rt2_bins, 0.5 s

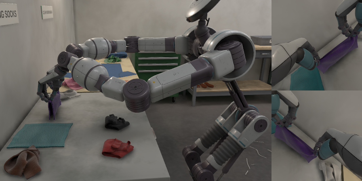R 968 -235 928, 5 1 -100, 98 18 5, 0, tips 23 52 151, 30 70 155, 6 66 153. L 969 -40 928, 4 -1 -100, -98 17 -4, 0, tips 23 -51 151, 30 -69 154, 6 -70 153. Base. Camera 666 1332 1394, -12 -95 -30, -99 12 1

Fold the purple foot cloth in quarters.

0 107 128 103 135 91 127 255 128 128 128 128 128 128 128 128 128 108 128 103 121 92 129 255 128 128 128 128 128 128 128 128 128 128 128 128
